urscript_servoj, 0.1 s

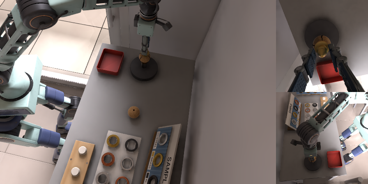R joints 4 38 27 71 -17 75 -141, 598 127 178, -1 0 -100, -27 -96 1, 34. Torso joints 331. Camera 512 -493 952, 5 46 -89, 100 -6 2
servoj([0.0616, 0.6694, 0.4787, 1.2377, -0.3028, 1.3116, -2.4603])
rq_move(192)
set_torso([0.331])

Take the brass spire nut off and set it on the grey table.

servoj([0.0113, 0.6551, 0.3873, 1.2388, -0.2399, 1.3004, -2.0536])
